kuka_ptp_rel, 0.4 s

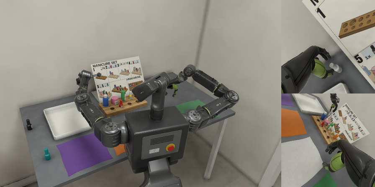R joints 108 76 -81 117 107 -75 0, 400 -263 180, -2 0 -100, 71 71 -1, 38, tips 15 20 124, 24 73 125, 6 73 125, -10 41 65, -21 39 59. L joints 90 21 -79 35 61 -54 27, 769 273 95, 16 3 -99, -98 -15 -16, 40, tips 15 -19 125, 24 -74 125, 7 -74 126, -10 -40 66, -21 -39 59. Torso joints 276. Base. Camera -775 376 967, 81 -29 -51, -31 -95 5

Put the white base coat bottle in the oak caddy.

R: GRIP(37.9)
L: PTP_REL {A1 -1.96, A2 0.30, A3 -0.03, A4 0.68, A5 -1.10, A6 1.60, A7 1.18}
L: GRIP(40.4)
